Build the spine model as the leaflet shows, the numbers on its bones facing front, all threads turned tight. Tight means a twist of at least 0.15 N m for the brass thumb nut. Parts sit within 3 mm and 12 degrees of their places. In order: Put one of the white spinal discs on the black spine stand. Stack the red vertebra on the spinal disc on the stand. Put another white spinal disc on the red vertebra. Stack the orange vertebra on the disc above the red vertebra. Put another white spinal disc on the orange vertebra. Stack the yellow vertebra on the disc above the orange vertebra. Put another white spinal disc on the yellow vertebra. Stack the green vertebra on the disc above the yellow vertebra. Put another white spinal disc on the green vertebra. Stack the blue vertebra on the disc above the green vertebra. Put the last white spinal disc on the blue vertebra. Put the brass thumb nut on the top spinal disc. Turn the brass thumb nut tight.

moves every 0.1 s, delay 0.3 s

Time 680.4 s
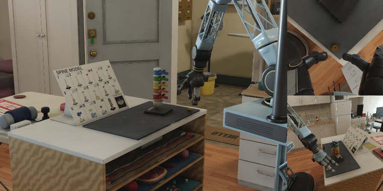C512 R566628798487597521485477596040t500467658i530622659m500530660r470625657e601466722

R497509505494485493500
R496513507492480491500
R496519507491479491500
R496522506491481493500
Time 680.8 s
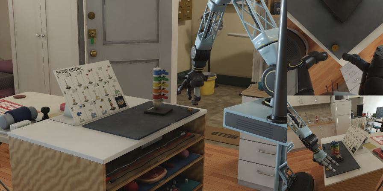C512 R566629799489598517475481595040t500467658i530622659m500530660r470625657e598469725

R497521503494488496500
R499517502
R499512500500499500500
R500508500t500502500i500502498m500498500
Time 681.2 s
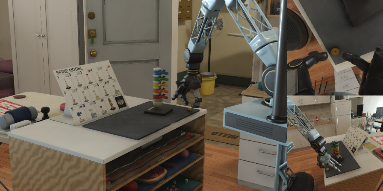C512 R564638801498600502446497584040t500467658i530622659m500530660r470625657e593478735

R500504500t500505500m500495500
Rt500509500m500491500
Rt500511500i500503497m500493500
Rt500501500i500503498m500498499r500499501
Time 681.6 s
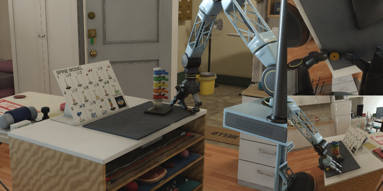C512 R564643802499600501445498583038t500468658i530622660m500530660r470625657e592480738

Rt500502499i500499500m500495498r500493506
Rt500501498i500495504m500493497
Rt500503498i500492506m500493497r500492506
Rt500504498i500492506m500493497r500492506
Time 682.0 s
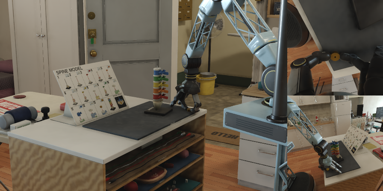C512 R564643802499600501445498583025t500475658i530622659m500523660r470623658e592480738

Rt500505499i500492506m500494498r500492506
Ri500492505r500492505
Ri500492505m500494498r500492505
R501496499t500505498i500492505m500493497r500492505e498498496
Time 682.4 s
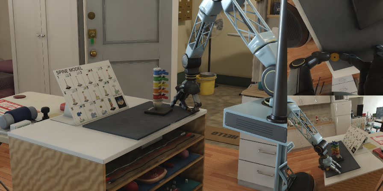C512 R564643802499600502445498583022t500475657i530615665m500520659r470615665e592480737

R502490498500498500500i500492505m500492497r500492505
R505478496502491500500i500492505r500492505
R509468494503483501500i500492505r500492505
R512463491505476502500i500492504r500491504
